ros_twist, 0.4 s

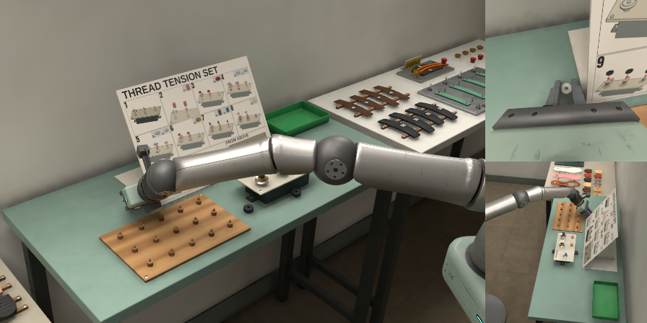R 817 -343 866, 33 -63 -70, -89 -47 0, 20. Base. Camera 745 866 1685, -13 -85 -50, -99 13 4

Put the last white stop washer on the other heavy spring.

twist: {linear: {x: -0.039, y: 0.053, z: 0.106}, angular: {x: 0.00, y: 0.00, z: -0.14}}
gripper: {position: 0.016}
cmd_vel: {linear: {x: 0.000, y: 0.000}, angular: {z: 0.000}}
